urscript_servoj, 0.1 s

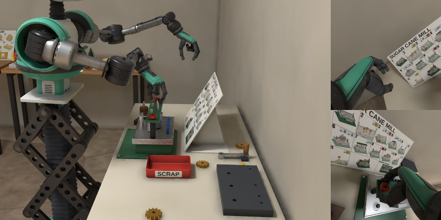R joints 72 -3 -89 89 37 -107 112, 412 123 185, -1 1 -100, 90 -43 -1, 39, tips 15 20 124, 24 74 125, 6 74 125, -10 40 65, -22 40 58. L joints 66 64 -48 96 65 -75 24, 561 350 336, 0 0 -100, -100 1 0, 38, tips 16 -20 124, 24 -73 126, 6 -73 125, -10 -40 66, -22 -40 59. Torso joints 339. Base. Camera 538 -1520 692, -5 94 -33, 100 5 0
servoj([1.2649, -0.0496, -1.5593, 1.5602, 0.6374, -1.8622, 1.9533]) # right
rq_move(150) # right
set_thumb([0.015, 0.020, 0.124]) # right
set_index([0.024, 0.074, 0.125]) # right
set_middle([0.006, 0.074, 0.125]) # right
set_ring([-0.010, 0.040, 0.065]) # right
set_little([-0.022, 0.040, 0.058]) # right
servoj([1.1460, 1.1217, -0.8383, 1.6670, 1.1346, -1.3008, 0.4244]) # left
rq_move(154) # left
set_thumb([0.016, -0.020, 0.124]) # left
set_index([0.024, -0.073, 0.126]) # left
set_middle([0.006, -0.073, 0.125]) # left
set_ring([-0.010, -0.040, 0.066]) # left
set_little([-0.022, -0.040, 0.059]) # left
set_torso([0.339])
set_base([0.000, 0.000, 0.0000])

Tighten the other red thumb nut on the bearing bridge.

servoj([1.3126, 0.0998, -1.6031, 1.7306, 0.6284, -1.6149, 1.6737]) # right
rq_move(151) # right
set_thumb([0.015, 0.019, 0.124]) # right
set_middle([0.007, 0.075, 0.125]) # right
set_little([-0.022, 0.040, 0.059]) # right
servoj([1.1472, 1.1200, -0.8389, 1.6679, 1.1329, -1.3027, 0.4261]) # left
set_thumb([0.015, -0.020, 0.124]) # left
set_little([-0.021, -0.040, 0.059]) # left
set_base([0.000, 0.000, 0.0003])
